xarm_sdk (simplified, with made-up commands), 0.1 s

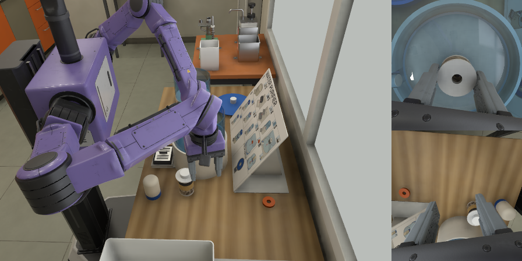R 429 -334 251, 0 0 -100, -99 -12 0, 58. L 430 -33 131, 6 15 -99, 92 -38 0, 55. Base. Camera 394 -883 850, 2 77 -63, 100 -7 -5
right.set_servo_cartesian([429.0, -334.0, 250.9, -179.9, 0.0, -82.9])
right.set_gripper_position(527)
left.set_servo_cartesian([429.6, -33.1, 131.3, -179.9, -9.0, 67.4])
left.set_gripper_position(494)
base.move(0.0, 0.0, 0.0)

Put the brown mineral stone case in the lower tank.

right.set_servo_cartesian([428.9, -334.0, 251.0, -179.9, 0.0, -82.9])
left.set_servo_cartesian([430.1, -32.6, 127.1, -179.9, -9.0, 67.4])
left.set_gripper_position(403)
